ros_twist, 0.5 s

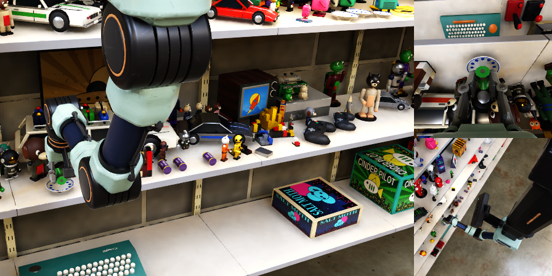R 579 37 50, 38 1 -93, -2 100 0, 25. Base. Camera -589 227 713, 80 -42 -42, -44 -89 6

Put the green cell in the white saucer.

twist: {linear: {x: 0.000, y: 0.000, z: -0.022}, angular: {x: 0.00, y: 0.00, z: 0.00}}
gripper: {position: 0.013}
cmd_vel: {linear: {x: 0.000, y: 0.000}, angular: {z: 0.000}}
